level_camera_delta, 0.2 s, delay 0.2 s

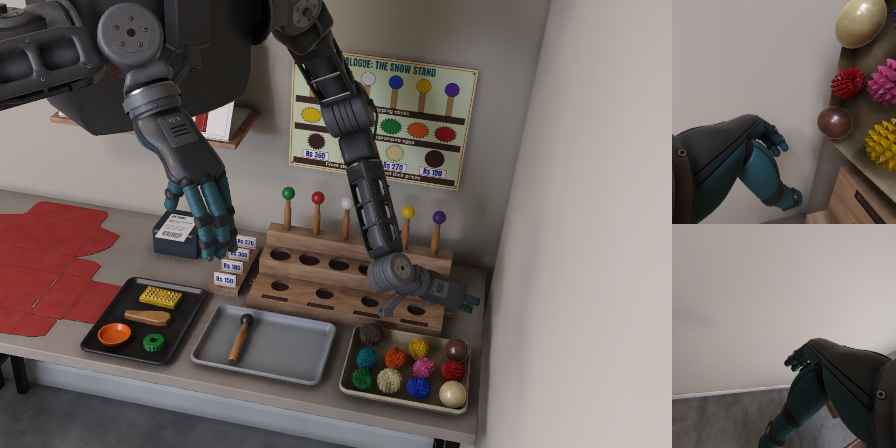R -132 503 791, 0 100 0, 68 0 -73, 96, tips 15 -12 123, 21 106 124, 4 106 125, -13 107 122. L 330 1052 1384, 33 65 69, -92 6 38, 59, tips 15 -10 125, 23 -83 125, 6 -84 125, -10 -40 66. Base. Camera 1170, 4 53 85, 100 -7 0

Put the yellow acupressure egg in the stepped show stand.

R500500500500500500500 L432529439454511528499t500500500i500500500m500500500r500500500 B500500500
